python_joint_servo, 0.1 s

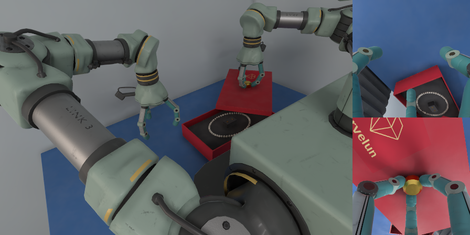R joints 105 56 -96 103 -119 116 25, 479 -324 133, 0 0 -100, -96 29 0, 25, tips 0 -19 146, 19 12 146, -17 10 146. L joints 117 24 -111 104 -94 90 46, 463 89 139, -1 0 -100, 100 1 -1, 100, tips 0 58 147, 50 -29 147, -50 -29 147. Torso joints 260. Base. Camera -33 278 539, 71 -38 -59, -52 -85 -9
right.servo_j([1.839, 0.980, -1.670, 1.791, -2.081, 2.028, 0.432])
right.gripper.move(0.025)
right.move_thumb(0.000, -0.019, 0.146)
right.move_index(0.019, 0.012, 0.146)
right.move_middle(-0.017, 0.010, 0.146)
left.servo_j([2.049, 0.422, -1.944, 1.814, -1.635, 1.579, 0.802])
left.gripper.move(0.100)
left.move_thumb(0.000, 0.058, 0.147)
left.move_index(0.050, -0.029, 0.147)
left.move_middle(-0.050, -0.029, 0.147)
torso.move(0.260)
base.move(0.000, 0.000, 0.000)

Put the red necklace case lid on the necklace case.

right.servo_j([1.762, 0.931, -1.536, 1.984, -2.084, 2.036, 1.006])
right.gripper.move(0.010)
right.move_thumb(0.000, 0.002, 0.135)
right.move_index(-0.007, -0.003, 0.129)
right.move_middle(0.008, -0.004, 0.129)
left.move_index(0.051, -0.029, 0.147)
